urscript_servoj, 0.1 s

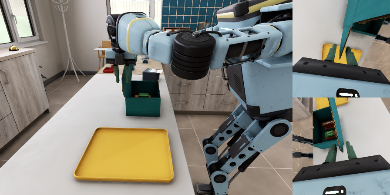R joints 86 24 -45 57 96 -91 -72, 616 -148 192, -8 71 -70, 99 12 0, 30. L joints 100 35 -70 81 83 -98 -39, 573 213 208, 1 -9 -100, -99 -12 0, 30. Torso joints 457. Base. Camera 386 850 430, 12 -90 -42, -99 -14 1
servoj([1.4931, 0.4259, -0.7778, 0.9960, 1.6694, -1.5903, -1.2581]) # right
rq_move(185) # right
servoj([1.7473, 0.6088, -1.2215, 1.4191, 1.4455, -1.7164, -0.6795]) # left
rq_move(185) # left
set_torso([0.457])
set_base([0.000, 0.000, 0.0000])

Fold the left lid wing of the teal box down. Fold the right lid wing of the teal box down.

servoj([1.4937, 0.4247, -0.7782, 0.9940, 1.6689, -1.5903, -1.2587]) # right
rq_move(255) # right
servoj([1.7469, 0.6087, -1.2213, 1.4176, 1.4453, -1.7162, -0.6808]) # left
rq_move(254) # left
set_base([0.000, 0.000, 0.0001])
